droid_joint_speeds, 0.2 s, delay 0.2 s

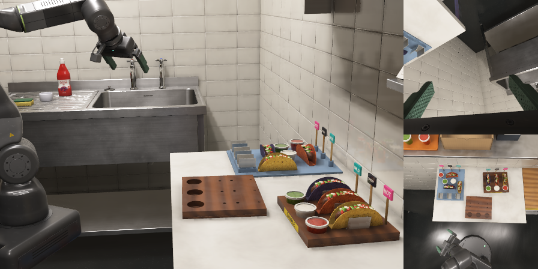R joints 43 -8 87 31 70 136, 362 -212 358, 68 3 -73, 1 100 5, 110. Torso joints 418. Base. Camera -949 -1053 561, 88 40 -27, 41 -91 -2

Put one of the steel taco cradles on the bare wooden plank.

[0.00, 0.00, 0.00, 0.00, 0.00, 0.00, 0.00, 0.000, 0.282, 0.137, -0.33]
